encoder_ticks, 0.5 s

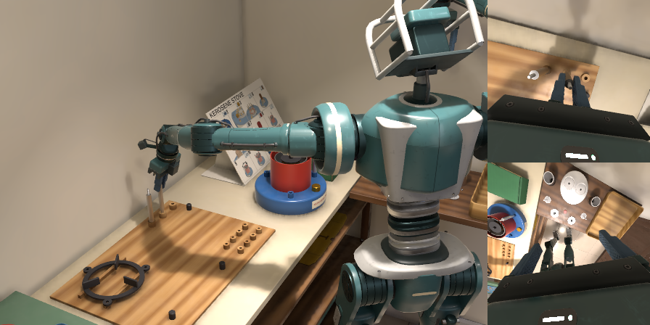R joints 136 27 -123 61 -51 102 -154, 524 -242 517, 0 0 -100, 0 -100 0, 110. L joints 79 71 -102 56 86 -56 44, 468 670 129, 18 26 -95, 81 -59 -1, 15. Torso joints 478. Base. Camera -1281 575 1101, 88 -9 -46, -12 -99 -3
3592,2356,644,2739,1464,3212,295,110,2947,2859,892,2684,3027,1409,2544,15,478,0,0,2048

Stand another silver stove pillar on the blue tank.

3592,2354,645,2735,1465,3215,293,110,3068,2937,854,2934,2936,1324,2638,0,477,0,0,2048
